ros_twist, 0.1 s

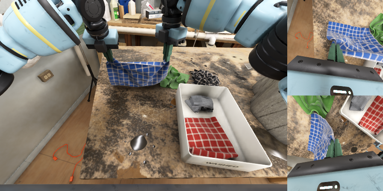R 622 -99 252, -2 -2 -100, -79 -61 3, 2. L 626 147 249, 34 0 -94, 0 -100 0, 2. Base. Head 0 47. Camera 184 0 484, 68 0 -73, 0 -100 0

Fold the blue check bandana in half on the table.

right_twist: {linear: {x: -0.056, y: -0.006, z: 0.107}, angular: {x: 0.14, y: 0.00, z: -0.30}}
right_gripper: {position: 0.000}
left_twist: {linear: {x: -0.074, y: 0.012, z: 0.109}, angular: {x: 0.00, y: 0.03, z: 0.00}}
left_gripper: {position: 0.003}
cmd_vel: {linear: {x: 0.000, y: 0.000}, angular: {z: 0.00}}
head: {pan: 0.00, tilt: 0.00}
